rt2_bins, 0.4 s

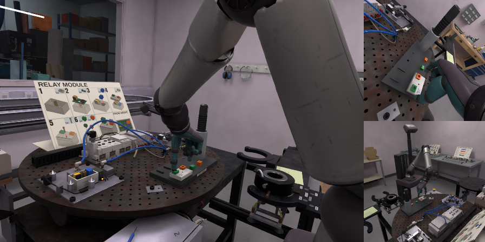R 434 -254 969, 0 -2 -100, -21 -98 2, 50, tips 15 2 124, 15 91 125, 6 43 74, -10 40 66, -22 39 59. Base. Camera 224 356 1237, 34 -92 -21, -93 -36 9

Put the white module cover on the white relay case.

0 128 128 110 130 128 126 122 128 128 128 128 128 128 128 128 128 128 128 128 128 128 128 128 128 128
